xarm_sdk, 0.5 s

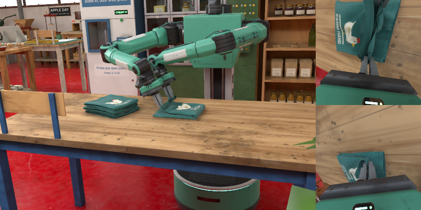R 573 -173 57, -2 42 -91, 0 -91 -42, 4. L 425 -167 57, 10 39 -92, -1 -92 -39, 6. Base. Camera 2070 340 532, -90 -32 -29, -32 95 -5
right.set_servo_cartesian([573.3, -173.0, 56.8, -155.4, 1.3, 0.5])
right.set_gripper_position(33)
left.set_servo_cartesian([424.9, -167.4, 56.9, -156.8, -5.1, -3.1])
left.set_gripper_position(47)
base.move(0.0, 0.0, 0.0)

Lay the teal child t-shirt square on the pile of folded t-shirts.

right.set_servo_cartesian([573.4, -173.4, 57.6, -155.1, 0.9, 0.5])
right.set_gripper_position(311)
left.set_servo_cartesian([425.0, -168.0, 57.0, -156.9, -5.1, -3.1])
left.set_gripper_position(310)
base.move(0.0, -0.1, 0.0)
